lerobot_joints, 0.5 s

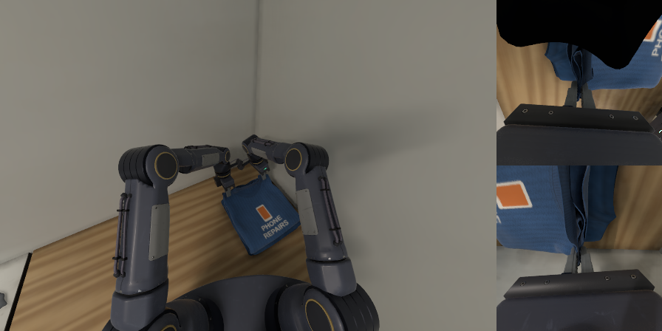R joints -10 65 3 57 -40 73 -87, 617 -148 133, -2 -28 -96, 89 42 -15, 6. L joints -18 58 -3 74 -13 61 -40, 531 39 133, -13 -6 -99, -90 -42 14, 8. Torso joints 579. Base. Head -6 45. Camera 55 -9 795, 70 -7 -71, -11 -99 0
{"right_j1.pos": -10.2, "right_j2.pos": 64.9, "right_j3.pos": 3.2, "right_j4.pos": 57.0, "right_j5.pos": -40.0, "right_j6.pos": 73.1, "right_j7.pos": -87.0, "right_grip.pos": 5, "left_j1.pos": -18.2, "left_j2.pos": 57.6, "left_j3.pos": -2.8, "left_j4.pos": 74.2, "left_j5.pos": -12.8, "left_j6.pos": 60.6, "left_j7.pos": -39.8, "left_grip.pos": 7, "t1.pos": 578.6, "forward.pos": 0.0, "left.pos": 0.0, "turn_left.pos": 0.0, "pan.pos": -6.1, "tilt.pos": 45.1}

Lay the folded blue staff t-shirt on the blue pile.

{"right_j1.pos": -10.1, "right_j2.pos": 73.6, "right_j3.pos": 2.9, "right_j4.pos": 46.0, "right_j5.pos": -39.9, "right_j6.pos": 76.2, "right_j7.pos": -89.4, "right_grip.pos": 4, "left_j1.pos": -14.3, "left_j2.pos": 63.8, "left_j3.pos": -2.1, "left_j4.pos": 67.4, "left_j5.pos": -12.3, "left_j6.pos": 62.0, "left_j7.pos": -43.2, "left_grip.pos": 7, "t1.pos": 578.6, "forward.pos": 0.1, "left.pos": 0.0, "turn_left.pos": 0.0, "pan.pos": -6.0, "tilt.pos": 45.1}
